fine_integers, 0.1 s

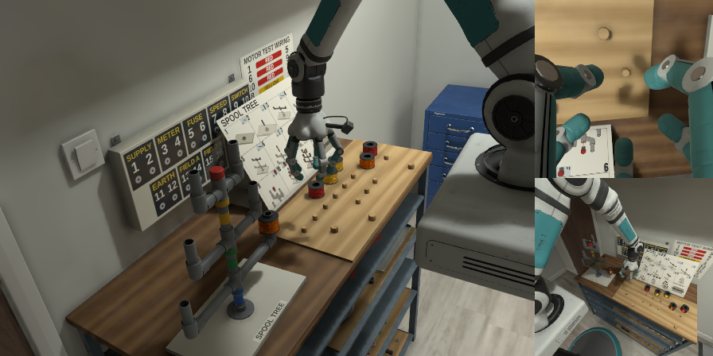R 520 -130 188, -6 12 -99, 83 56 1, 64, tips 0 -40 147, 38 -12 146, 23 32 146, -24 33 146, -38 -12 147. Base. Camera 12 757 767, 51 -70 -50, -84 -54 -10
51972,-13007,18845,-14238,-26746,-1103,6428,0,-4013,14666,3782,-1195,14627,2349,3225,14642,-2377,3265,14632,-3775,-1230,14685,0,0,0

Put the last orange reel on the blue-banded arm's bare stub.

52143,-18321,17525,-13493,-27566,12,6397,0,-3970,14664,3747,-1184,14621,2316,3193,14635,-2338,3222,14626,-3787,-1225,14680,-3,1,-3
